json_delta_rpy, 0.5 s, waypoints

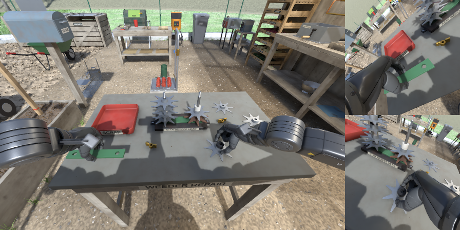R 452 -207 21, -3 34 -94, 100 9 0, 26, tips 15 18 124, 15 75 125, 7 44 74, -10 41 65, -22 40 59. L 412 239 63, 0 0 -100, -100 0 0, 25, tips 14 -26 125, 24 -66 126, 6 -67 126, -10 -43 56, -22 -42 51. Base. Head -3 34. Camera 149 -4 455, 75 -4 -66, -5 -100 1

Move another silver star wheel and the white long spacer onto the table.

{"right": {"position": {"x": 0.0, "y": 0.0, "z": 35.0}, "rotation": {"roll": 0.1, "pitch": -0.3, "yaw": -0.4}, "thumb": {"thumb_x": 0.2, "thumb_y": 0.2, "thumb_z": 0.0}, "index": {"index_x": 0.1, "index_y": -0.3, "index_z": 0.0}, "middle": {"middle_x": 0.0, "middle_y": 0.1, "middle_z": 0.2}, "ring": {"ring_x": 0.0, "ring_y": -0.2, "ring_z": 1.3}, "little": {"little_x": 0.2, "little_y": -0.1, "little_z": 0.4}}, "left": {"position": {"x": 0.5, "y": -0.9, "z": 1.5}, "rotation": {"roll": -0.3, "pitch": 0.2, "yaw": 0.0}, "grip": 0.10, "thumb": {"thumb_x": 3.8, "thumb_y": -20.0, "thumb_z": -6.0}, "index": {"index_x": -1.8, "index_y": 11.8, "index_z": -3.9}, "middle": {"middle_x": 0.0, "middle_y": 7.9, "middle_z": -3.0}, "ring": {"ring_x": -0.3, "ring_y": 0.6, "ring_z": 0.3}, "little": {"little_x": 0.4, "little_y": 0.0, "little_z": 0.0}}, "base": {"forward": 0.1, "left": -0.5, "turn_left": 0.0}, "head": {"pan": -0.1, "tilt": -0.1}}
